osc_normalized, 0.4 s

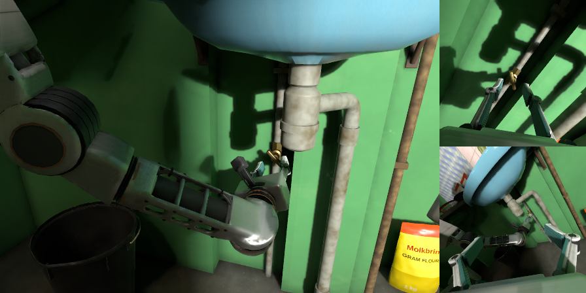R 596 -92 646, 22 97 -7, 87 -23 -43, 144. L 766 377 459, 71 71 -1, 66 -65 37, 51. Camera 349 -142 769, 42 83 -36, 89 -46 -1

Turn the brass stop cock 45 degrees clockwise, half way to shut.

[0.000, 0.000, 0.000, 0.000, 0.000, 0.000, -1.00, -0.126, -0.122, 0.001, 0.000, 0.000, 0.000, 0.29]
